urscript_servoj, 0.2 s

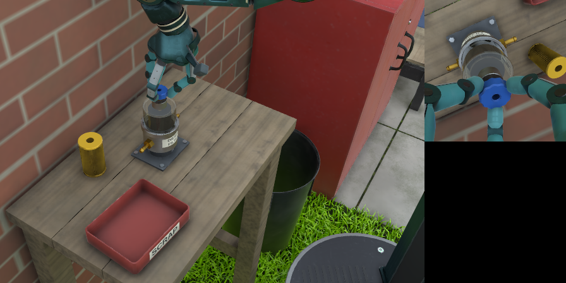R joints 8 57 29 -6 -111 -15, 629 -80 997, 25 3 -97, 96 9 26, 30, tips 0 -23 152, 20 11 151, -20 12 151. Torso joints 812. Camera 578 771 1676, -6 -72 -70, -100 3 5
servoj([0.1437, 0.9958, 0.5072, -0.1040, -1.9301, -0.2577])
rq_move(204)
set_thumb([0.000, -0.023, 0.152])
set_index([0.020, 0.011, 0.151])
set_middle([-0.020, 0.012, 0.151])
set_torso([0.812])

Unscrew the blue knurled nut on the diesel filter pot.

servoj([0.1380, 0.9684, 0.5700, -0.3095, -1.8416, -0.8187])
rq_move(229)
set_thumb([0.000, -0.005, 0.143])
set_index([-0.001, 0.000, 0.140])
set_middle([0.001, -0.001, 0.138])
